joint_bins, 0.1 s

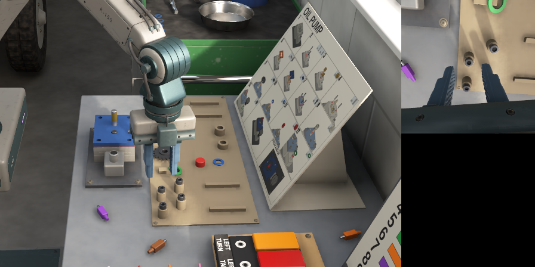R joints 22 32 -23 85 14 65 -147, 498 -342 73, 0 0 -100, 99 16 0, 35. Torso joints 422. Base. Camera 431 -1311 766, 12 84 -53, 99 -11 5

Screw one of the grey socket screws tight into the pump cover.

129 129 129 128 128 127 128 81 128 128 128 128
